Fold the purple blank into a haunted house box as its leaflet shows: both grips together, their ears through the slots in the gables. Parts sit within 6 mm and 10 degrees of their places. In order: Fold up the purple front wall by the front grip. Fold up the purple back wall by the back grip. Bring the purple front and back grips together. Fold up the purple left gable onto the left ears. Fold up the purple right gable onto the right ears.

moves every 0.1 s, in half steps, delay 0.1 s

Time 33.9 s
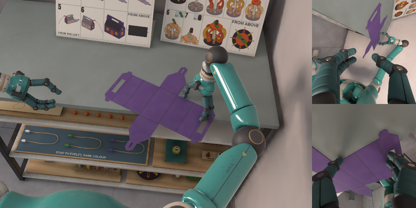C551 R545734439484598487562499421105t500440646i512564646m488562646e573691377 L426714423587548509545415527036t500527645i512474647m488474647e338672354

R422510533497464493500t500499500i500497501 L502524504499494487500
R421510530499466494500t500497499 L502522501500494486500
R426510526499468494500i500499500 L502522501500496486500
R440510523500474496500t500496499 L502522501499496487500
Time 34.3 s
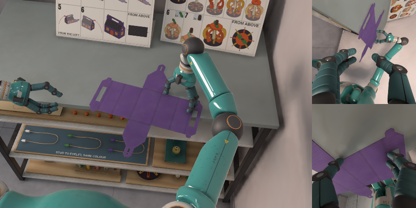C551 R531734445489598485577499436105t500440646i512563646m488562646e558690385 L426718423591540512536411529036t500527645i512474647m488474647e337674354

R456510517499482497500t500497500 L501522503499496487500
R464510515499486497500i500498500 L503522502499496487500e503504507
R468508513499488497500t500498501i500497501 L503522502498496489500
R478508507i500497501 L501512503500496493500
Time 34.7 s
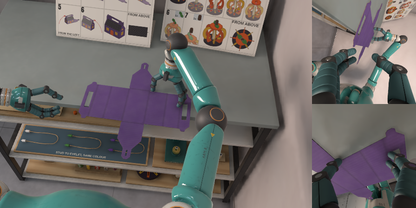C551 R522734449492599485585499447108t500437645i512563646m488562646e549689389 L427722423594532514526408531036t500527645i512474647m488474647e337676356

R489508502497496498500i500497501
Rt500499500i500497501 L500502500
Ri500497501
hold
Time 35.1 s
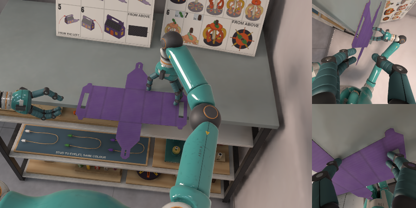C551 R520734450492599484586498448108t500437646i512562647m488562646e547688389 L427723424594530516524408531036t500527645i512474647m488474647e337676356

hold
R498500499t500495500i500501501m500503500 L505504503
R498486499i500502501 L509508504
R499466497501500503500 L512510503
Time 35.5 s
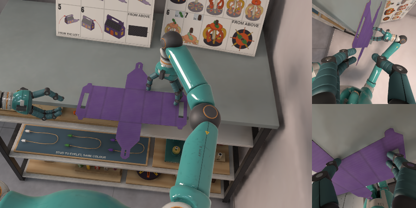C551 R520733450493598484586498449114t500433646i512563647m488564646e547688389 L428724424594530516524408531036t500527645i512474647m488474647e338676356

R505452492503500509500t500506500i500497499m500494500 L513510501
R521464478511502524500t500515500i500490499m500487500 L512510503
R536482463517506537500m500487500 L512510503
R543488456518506545500t500509500i500489500m500487501 L512510503
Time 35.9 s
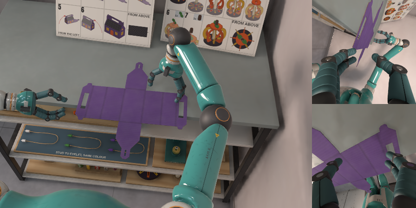C551 R524726446477597492584515448094t500444646i512556647m488554646e563689383 L430726425594530516524408531036t500527645i512474647m488474647e338678359

R542488453517506547500t500505500i500488500m500487500 L511512502
R539490454517506547500i500488500m500488500 L505514503
R541492455518506545500t500505500i500488500m500488500 L503514502
R542496453518506545500t500508500i500488500m500488500 L503514499
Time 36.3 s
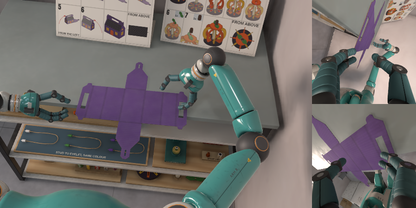C551 R533723435443582509568553450073t500450646i512541647m488539647e586697365 L432729425594530516524408531036t500527645i512474647m488474647e339679360

R544502450517506547500t500509500i500488500m500488500 L501516498
R546508447519506548500t500510500i500488500m500489500 L500516500
R546514447520506546500t500509500i500494500m500495500 L499516502
R545520448518504542500t500511500i500495500m500496500 L500516500
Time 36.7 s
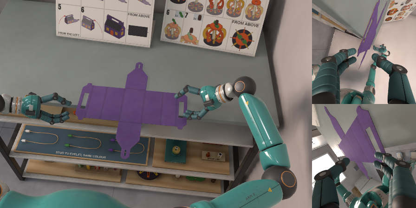C551 R541723426422559521547577456052t500460646i512530647m488528647e601704342 L432732425594530516524408531036t500527645i512474647m488474647e339681361

R543528452516504541500t500512500i500496500 L498518499
R535536461513504535500t500503499i500497499m500497499 L500516500
R527546470510504528500t500512497i500488497m500489497 L500516500
R518556480507502519500t500503500i500498500m500498500 L500516500
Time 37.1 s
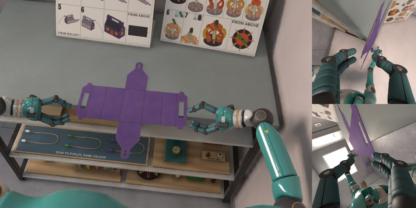C551 R548730417411535529524590464039t500469645i512525646m488524646e604714326 L432736425594530516524408531036t500527645i512474647m488474647e340682362

R509558489504502512500t500514497i500491498m500492498 L500514500
R500540496t500499501i500504501m500505501 L500508500
R498518499i500504501m500505501 L500504500
R500506500t500495502
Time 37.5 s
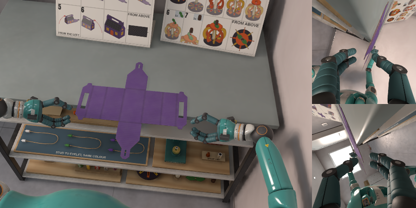C551 R549738416409530530519592466033t500474645i512524646m488524646e603721323 L432738425594530516524408531036t500527645i512474647m488474647e340683363

hold
hold
hold
R485500505t500509500i500492500m500492500 L515500503t500497500i500502500m500502500
R470500509t500512500i500488500m500488500 L532500506t500490497i500508498m500508498
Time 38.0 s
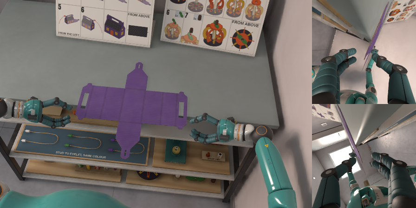C551 R549738416409530530519592466036t500473646i512526647m488526646e602721324 L432738425594530516524408531036t500527645i512474647m488474647e340684363

R465500510t500508500i500492500m500492500 L539502506t500493500i500507500m500507500
R465500510t500508497i500494498m500494498 L539500506t500496500i500502500m500502500
R465500510t500503500i500497500m500497500 L539500506t500490497i500508498m500508498
R467500510t500507498i500495499m500496499 L534500506t500499501i500502501m500502501
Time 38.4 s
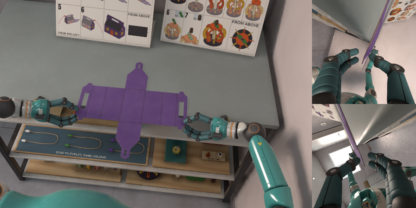C551 R542739418409530530519592466014t500484645i512516646m488516646e601722327 L441738427594530516524408531023t500520645i512480646m488480646e343686368

R481500507t500513495i500490497m500490497 L522500502t500497501i500504501m500504501
Rt500503501i500496501m500497501 Lt500500502i500502501m500502501
Rt500498502i500498501m500501501 Lt500497501i500505500m500505500
Rt500494502i500499502m500504501 Lt500496500i500505500m500505500
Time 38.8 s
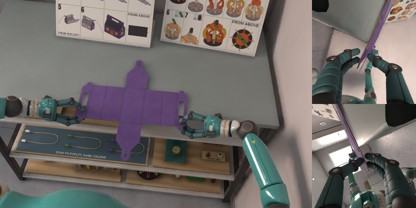C551 R538738420409530530519592466003t500490644i512509645m488512646e601723328 L444738427594530516524408531015t500516645i512484647m488484647e344687369

R500500500t500496501i500496501 Lt500495500i500505500m500505500
Ri500495500 Lt500495500i500505500m500505500
Rt500502499i500499499m500499500 Lt500495500i500505500m500505500
Rt500514494i500491495m500490496 Lt500495500i500505500m500505500
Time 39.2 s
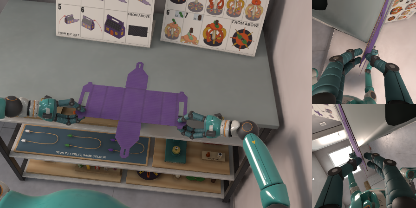C551 R538738420409530530519592466007t500486645i512506647m488515646e601723328 L444738427594530516524408531003t500510646i512490647m488490647e344687369

Rt500503500i500498500m500498500 Lt500501500i500505500m500501500
Rt500497501m500497501 Lt500493497i500505498m500507497
Rt500504499i500498499m500498500 Lt500482490i500512493m500516492
Rt500515492i500490494m500489495 Lt500473483i500518489m500522488
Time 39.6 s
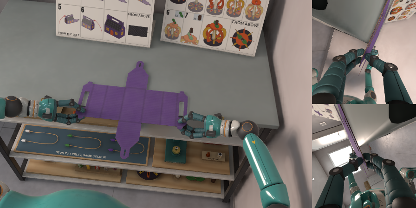C551 R538738420409530530519592466003t500488645i512504646m488511646e601723328 L444738427594530516524408531000t500509645i512495646m488490647e344687369

Rt500525486i500483490m500483491 Lt500474484i500517490m500523488
R500500500501500498500t500521488i500486492m500486493 L500498500501500503500m500524487
R500488500501500484500t500522487i500484491m500485492 L500488500502502516500
R498476499500498467500i500483490m500484492 L502474501504502531500
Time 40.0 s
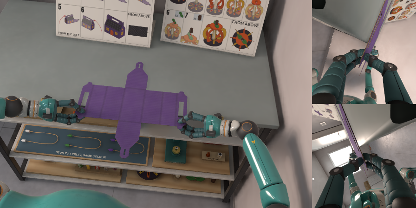C551 R538738420410531530520592466000t500492643i512502644m488509645e601720328 L445738427594532515526408530000t500507644i512497645m488491647e344684370

R497468501500498460500t500523487i500482490m500483492 L504466500505502539500
R494468501500498460500 L507466500506502542500
R490468501500498460500m500484493 L510468499506502542500
R488466500500498460500 L513466499507502540500
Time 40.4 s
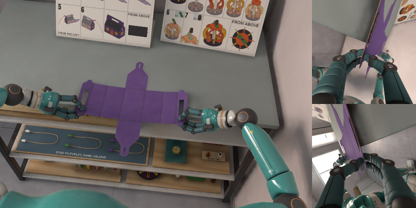C551 R537731420425559529550580467000t500493643i512503645m488508644e604704332 L446731427579559516554420525000t500507644i512496645m488492646e348668371

R484466502500498460500 L516464501505502539500
R481468507500496460500 L518466502504502541500e548430517
R477468516499496457500 L518468512506504542500e551448524
R470468524499496457500 L517470521506504542500e555460529
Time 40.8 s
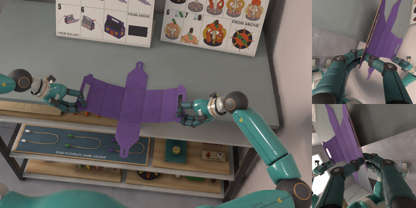C551 R535725421442577528570564468000t500493643i512503645m488508645e602695342 L448725427562576519573435521000t500507644i512496645m488492646e358654374

R466470530500494460500 L519470526506504542500e561470535
R463472535500494460500 L522470529506504542500e568476539
R459474533498494458500t500522487i500480489 L528474527504506541500e578472538
R456474531498494458500 L530476524503506540500
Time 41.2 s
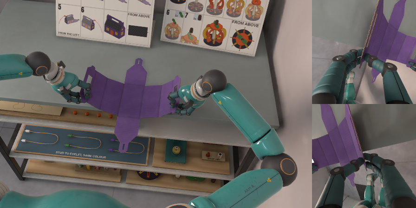C551 R529719427467591526587540470000t500493643i512503645m488508645e591691360 L450719433537591521590460516000t500506644i512496645m488492646e371648381

R452474526500494464500 L536474518502506537500i500519490
R450474522500494471500 L541476514504506531500
R446476520500492488500 L546476511502508511500
R449478517503492507500 L545480508500508493500
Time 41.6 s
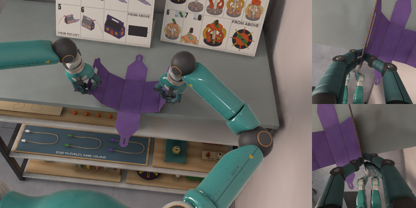C551 R518713433488596525595518474000t500492644i512503645m488507644e577686374 L459713438516596523598482510000t500506644i512495645m488493646e387642385

R463486509503494525500 L533486505499506476500
R475490505504494538500 L523492501498506463500
R484496502504496541500 L516494498498504458500
R483496501505496539500 L516496498497504460500
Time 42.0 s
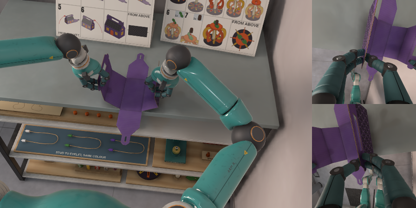C551 R511710434466590527589540479000t500491644i512502645m488507644e579690372 L464710438538590521592460506000t500507644i512496645m488493646e380647385

R473492501505496532500 L527492499497504467500
R460488503503496521500t500524485i500481489m500486493 L541488496500504478500
R447486504501496513500 L554486494501502487500e521496509
R442486505501498510500 L558488495499502490500e533492512
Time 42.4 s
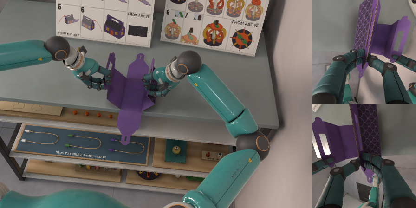C551 R503707435451582528582555482000t500491644i512502644m488506644e579694372 L473707437553582520583445504000t500507644i512496645m488493646e378650386

R447490504502500518500 L553492496498500482500
R457494503503500525500 L544496498497500475500i500517491m500521489
R476496501501498520500 L524498499499500480500
R494498498501498510500 L504498500
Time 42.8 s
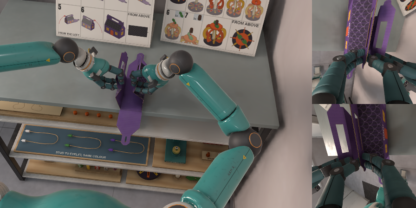C551 R494705436440575529574566483000t500491644i512502644m488506644e577698374 L482705436564574519575434505000t500507644i512496645m488493645e380652388

R521498497500500507500m500488494 L477498502499500494500
R544496495502500508500t500519490i500486493m500491496 L456496505498500492500t500480489i500513493m500516492
R555498495502500508500t500507497i500495498m500497499 L446500506499500490500t500493497i500505498m500506498
R554502497501500510500t500499500i500501500m500501500 L445502507499500490500t500501500i500499500m500499500
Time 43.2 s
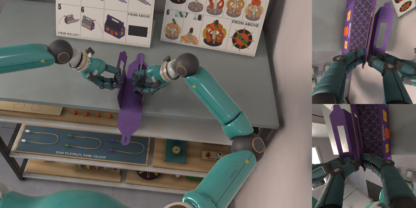C551 R500705435436571530570569484000t500491644i512503644m488506644e582699369 L476704437567572519572431505000t500507645i512496645m488493646e372656386

R554510497501500510500t500498500i500502500m500502500 L446508506499500490500t500502500i500498500m500498500
R554514497499498509500t500497499i500503500m500503500 L447512504499500490500t500503500i500497500m500497500
R552518498500498507500t500497499i500505500m500504500 L447516504499500490500t500503499i500496500m500496499
R547520497501500510500t500487500i500518502m500516502 L452520504498502492500t500513500i500486501m500487500
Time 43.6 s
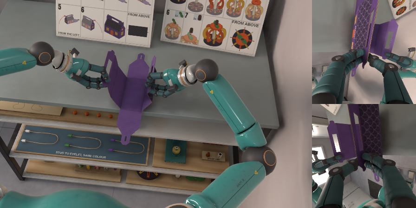C551 R513707434431566529565574484003t500487644i512505645m488509644e589703361 L463707438573566518566425505003t500511645i512493645m488490646e362662382

R533514505500496514500t500479501i500525502m500524502 L471514505498506496500t500520500i500478501m500480500
R519506515500488519500t500477501i500528502m500526502 L490506505496510500500t500525501i500473502m500475501
R510502521500486522500m500517501 L500502504496512500500i500479501e511506512
R509502520500486522500i500511500 L501502506496514500500
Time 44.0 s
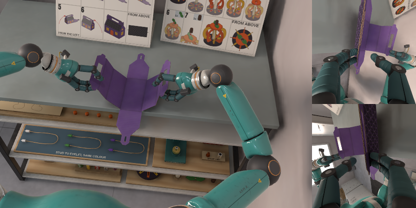C551 R517709436423558526557581488047t500467645i512530647m488532647e589708360 L459709439575565513565424503044t500532646i512471647m488469646e360666382

R508502517501486520500i500505500 L500502504496514500500
R510502518500486519500 L501502503496514500500
R509502520499486521500m500501500 L501502506496514500500
R509500520500486522500 L501502506496512500500
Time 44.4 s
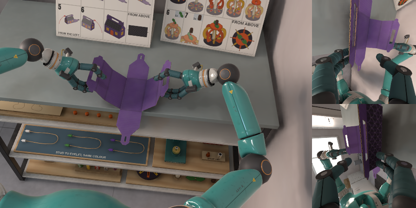C551 R519709440412545517545589493058t500462645i512537647m488537647e584713363 L459709439576564503565424499058t500538646i512463647m488463646e363668385

R507502519501486520500 L500504504496512500500
R506502516501488517500 L501500503497512501500
R505500510500492512500 L502502501498508499500
hold
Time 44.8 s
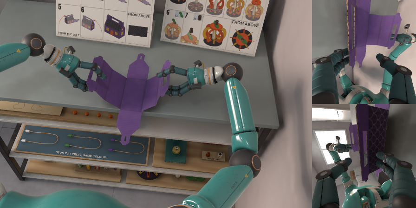C551 R521709443405531508531595498059t500462645i512537647m488537647e579715368 L460709440576564494564423495058t500538646i512463647m488462646e366670387

L497500501500500500500
R500500500500500500500
L500500500
hold
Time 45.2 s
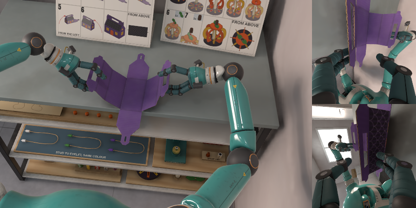C551 R521709443405531508531595498059t500462645i512537647m488537647e579715368 L459709440576564494564423495058t500538646i512463647m488462646e366670387

R497498501 L502500501
R493484503500502500500 L504504505500502500500
R490472505500504500500 L509506508500504500500
R485474505 L516498505
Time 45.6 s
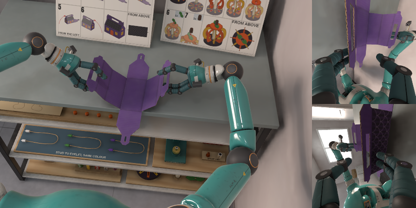C551 R520705444405531509531595497059t500462645i512537647m488537647e578713369 L460710441576564493564423494058t500538646i512463647m488462646e367671389

R479484503501502503500 L523486501
R472488503500500504500 L535478497
R466488504500500507500 L545474496501500503500
R462490504500500507500 L550476497
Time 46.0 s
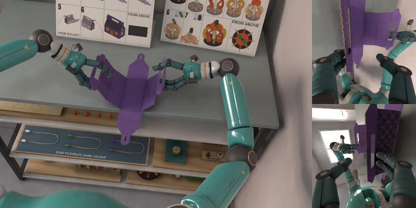C551 R514702445405528509528596497059t500462645i512537647m488537647e577714370 L467706441576565493565424494059t500538646i512463647m488462646e372669391

R461492501500500507500 L551482495e535482513
R460494503500500507500 L554488494499500502500e537482512
R459498504502500508500 L555492495
R459502504502500508500 L554498494501500503500
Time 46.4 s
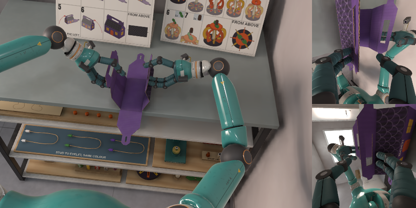C551 R505701446403523509523597498059t500462645i512537647m488537647e573716372 L479703440575566492566425494059t500538646i512463647m488462646e380665394

R460506503502500508500 L554504494
R467506503500500507500 L545506496
R475506503 L534506496
R484504502501500503500 L518504498
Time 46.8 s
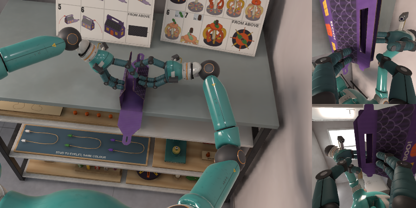C551 R498702446402518509518598498059t500462645i512537647m488537647e570719373 L489704438574567492566426494059t500538646i512463647m488462646e387665396

L507502500i500499500
hold
Rm500501500
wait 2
L500504500
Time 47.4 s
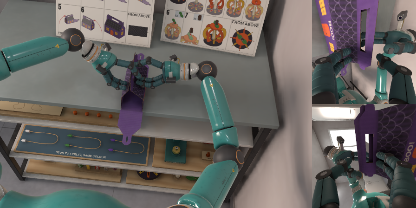C551 R497702446402517509517598498059t500462645i512537647m488537647e570720373 L489704439574567493566425494059t500539646i512462647m488462646e387665396

L500506500
L500508500
L500508500
hold
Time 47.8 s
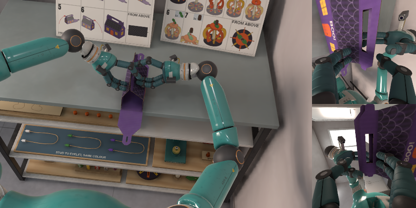C551 R497702446402518509517598498059t500462645i512537647m488537647e570719373 L489705439574567493566425494059t500539646i512462646m488462646e387666397

hold
hold
L503502499501500510500t500491500i500508500m500508500
Rm500502500 L507502500502498518500t500488500i500512500m500512500
L510500499501498520500t500488500i500512500m500512500
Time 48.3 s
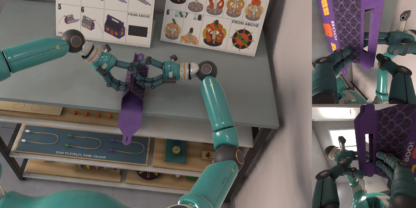C551 R497702446402518509518598498059t500462645i512537647m488538647e570719373 L490706439570572494571430493048t500532646i512467647m488468647e390663397

L507500500501498520500t500494500i500512500m500511500
L507500500501498520500t500494500i500505500m500505500
L506500499503500521500i500505500m500505500
Rm500501500 L506502499501500520500t500495498i500503499m500503499e538474496
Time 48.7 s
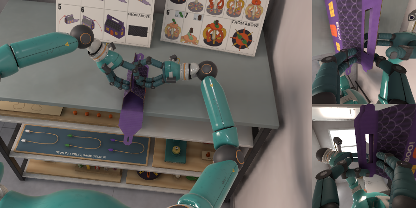C551 R497702446402518509518598498059t500462645i512537647m488538647e570719373 L491706438558581495581442493031t500524646i512476647m488477647e397658396

L507502500501500520500t500487495i500510497m500510497
L507502500501500520500t500480492i500516495m500515495
L506502499503500521500m500514496
L504502500501500520500t500509504i500496502m500495502
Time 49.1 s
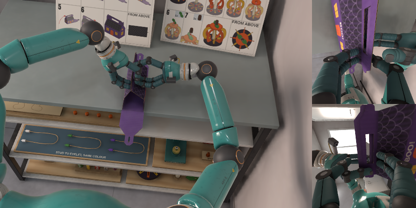C551 R497702446402518509518598498059t500462645i512537647m488538646e570720373 L491707438547588496588453493007t500510641i512485644m488487644e406654395

L506502499501500520500t500515506i500491504m500490504
L504504500501500520500t500517506i500489504m500488504
L504502500503500521500t500507501i500492502m500495501
L503502499503500521500t500501500m500499500
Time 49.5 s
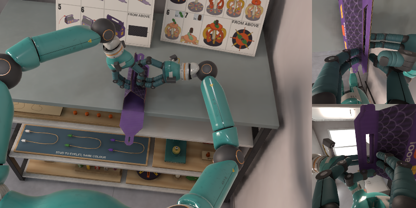C551 R497702446402518509518598498059t500462645i512537647m488538646e570719373 L492707438531595498595469493029t500524646i512477647m488478647e415652395

L503502499501500520500t500498499
Rm500500501 L503500499500500522500i500502500m500502500
L503500499500500522500i500504499
L503502499503500521500
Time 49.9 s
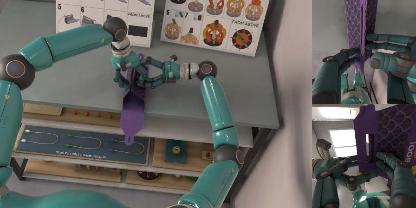C551 R497702446402518509517598498059t500462645i512537647m488538647e570720373 L492707438516599498598484492028t500522645i512477647m488478647e424651393

L503502499503500521500
L503500499501500520500
Rm500501500 L503502499501500520500
L502502501501500520500
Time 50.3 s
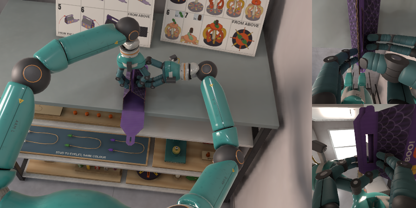C551 R497702446402518509517598498059t500462645i512537647m488538647e570720373 L492708438502600500600498492026t500522645i512478647m488479647e434652391

Rm500501499 L503500499502500518500
L501502498501500513500
L500500500
hold
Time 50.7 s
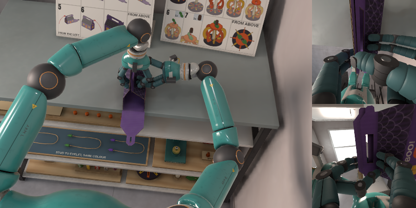C551 R497702446402518509517598498059t500462645i512537647m488538646e570720373 L492708438491600501599509492026t500522645i512478647m488479647e441654389

hold
hold
R496500502494506487500
R491498503487510472500
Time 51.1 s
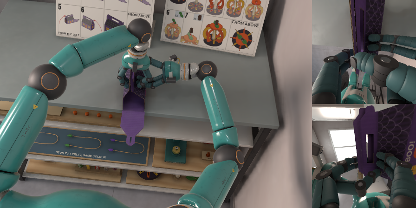C551 R497702447404524511524597495059t500462645i512537647m488538646e570718373 L492708438491600501599509492026t500522645i512478647m488479647e441654389

R490496505486512470500
R492498505486512474500t500502500i500498500m500497501
R496502502490508482500t500505499i500496499m500496500
R497504501496502488500t500511498i500491498m500492499
